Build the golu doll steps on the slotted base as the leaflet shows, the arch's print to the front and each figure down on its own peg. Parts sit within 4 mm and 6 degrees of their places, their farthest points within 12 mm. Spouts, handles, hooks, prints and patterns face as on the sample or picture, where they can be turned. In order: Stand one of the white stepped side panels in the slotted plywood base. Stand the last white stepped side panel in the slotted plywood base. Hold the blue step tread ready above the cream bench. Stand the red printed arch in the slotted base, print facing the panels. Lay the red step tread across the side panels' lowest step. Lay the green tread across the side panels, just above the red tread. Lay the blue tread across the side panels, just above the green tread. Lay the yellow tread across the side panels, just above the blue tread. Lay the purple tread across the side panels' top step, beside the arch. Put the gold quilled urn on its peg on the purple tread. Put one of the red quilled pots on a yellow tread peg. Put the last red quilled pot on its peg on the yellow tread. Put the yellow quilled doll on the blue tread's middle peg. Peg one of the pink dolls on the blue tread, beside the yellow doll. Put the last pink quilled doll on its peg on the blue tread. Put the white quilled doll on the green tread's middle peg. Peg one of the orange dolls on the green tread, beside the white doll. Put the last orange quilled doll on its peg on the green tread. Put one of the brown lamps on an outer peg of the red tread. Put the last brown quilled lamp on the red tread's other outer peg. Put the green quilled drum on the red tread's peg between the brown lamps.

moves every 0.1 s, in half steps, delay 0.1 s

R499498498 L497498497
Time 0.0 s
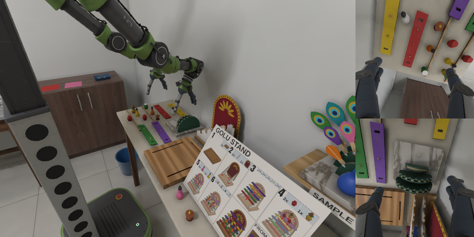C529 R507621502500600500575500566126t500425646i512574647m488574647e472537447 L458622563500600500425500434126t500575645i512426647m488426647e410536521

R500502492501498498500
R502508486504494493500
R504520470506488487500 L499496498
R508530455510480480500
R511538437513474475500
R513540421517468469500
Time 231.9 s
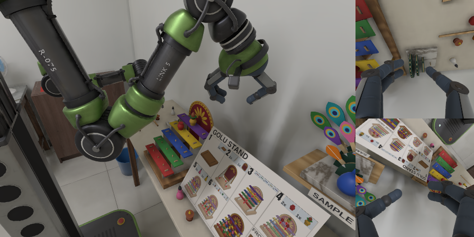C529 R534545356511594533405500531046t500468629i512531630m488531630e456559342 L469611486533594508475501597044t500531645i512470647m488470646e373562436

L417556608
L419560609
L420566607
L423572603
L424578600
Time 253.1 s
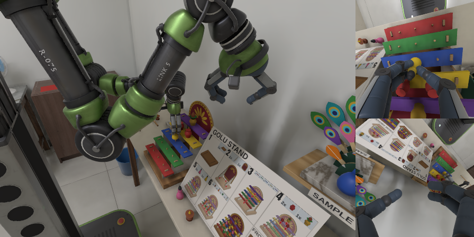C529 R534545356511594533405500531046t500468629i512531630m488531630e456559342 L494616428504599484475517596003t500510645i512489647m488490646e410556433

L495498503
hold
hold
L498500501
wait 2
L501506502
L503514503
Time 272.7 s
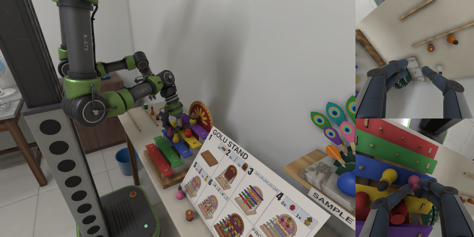C529 R489621440487599510420484557016t500483645i512517647m488515646e429560377 L458615520521596484500516599027t500523645i512478647m488478647e366559480

hold
hold
R499490498
R499476498
R499456498
R498438499
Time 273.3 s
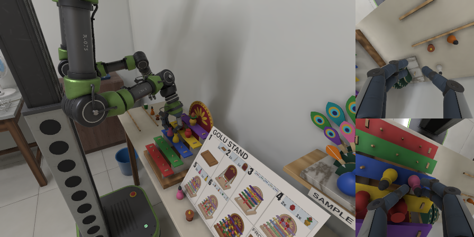C529 R489620440487599510420484557023t500480645i512520647m488519647e429560377 L458615520521596484500516599027t500523645i512478647m488478647e366559480

R502424494500502500500t500497500i500502500m500503500
R504416485499508502500
R511424468498518501500t500498500
R518440449495530503500
R523464431495538505500
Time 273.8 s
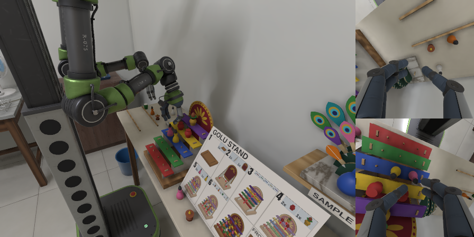C529 R490606438487599510422484561027t500477645i512521647m488522647e429560377 L458615520521596484500516599027t500523645i512478647m488478647e366559480

R526484420495544505500
R525500414495546505500
R526512412495548505500
R524520411497548505500
R521526413497548505500
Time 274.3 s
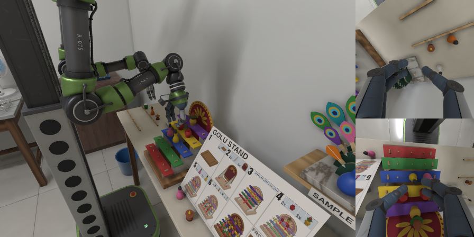C529 R495602423487599511444484581027t500477645i512522647m488522647e425560380 L458615520521596484500516599027t500523645i512478647m488478647e366559480

R519532412497548503500
R518536412498548501500
R514542410498548499500
R510546409499550498500
R506552408499550496500
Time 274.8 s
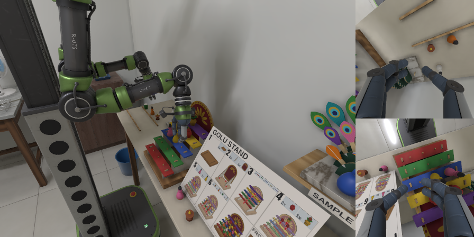C529 R499609405488598514475483595027t500477645i512522647m488522647e421559385 L458615520521596484500516599027t500523645i512478647m488478647e366559480

R502558407499548496500
R500568409500548494500
R495578410498548491500
R494588415496544491500
R493596426496538491500
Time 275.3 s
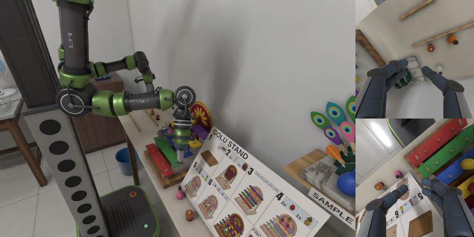C529 R501621387497598518508483598027t500477645i512522647m488522647e418559392 L457615520521596484500516599027t500523645i512478647m488478647e366559480

R494592445498528493500
R497578466497518495500
R498554485
R497530495
hold
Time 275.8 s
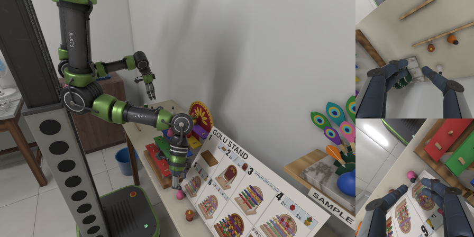C529 R500638376504599516526483595027t500477645i512522647m488522647e419559396 L458615520521596484500516599027t500523645i512478647m488478647e366559480

hold
hold
R500508500
R500520500
R502534501502500501500
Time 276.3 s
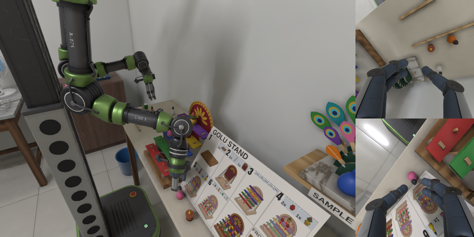C529 R500640376504599515526484595027t500477645i512522647m488522647e420559396 L457615520521596484500516599027t500523645i512478647m488478647e366559480

R500544500
R500550500
R498552499
R498544499
R500534500
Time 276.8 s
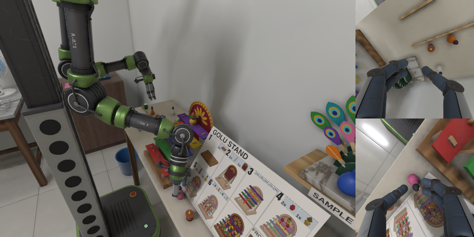C529 R500649376504599516526483595027t500477645i512522647m488522647e423560395 L458615520521597484500516599027t500523645i512478647m488478647e366559480

R500520500
hold
hold
hold
Rt500504500i500495500m500496500
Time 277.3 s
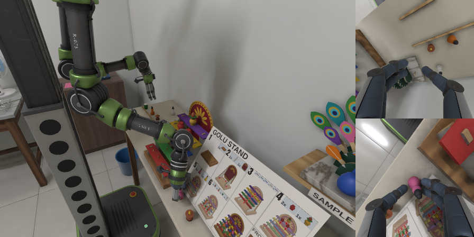C529 R500653376504599516526483595027t500477645i512522647m488522647e424560395 L458615520521597484500516599027t500523645i512478647m488478647e366559480

Rt500505500i500494500m500495500
Ri500494500m500495500
Rt500505500i500494500m500495500
Rt500505500i500494500m500495500
Rt500505500i500494500m500495500
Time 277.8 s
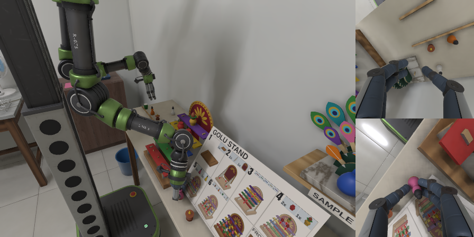C529 R500653376504599516526483595014t500483645i512514647m488516647e424560395 L458615520521597484500516599027t500523645i512478647m488478647e366559480

Rt500505500i500494499m500495500
Rt500505500i500494499m500495500
Rt500499500i500497500m500494500
Rt500503499i500497499m500497499
Rt500506497i500495497m500496497
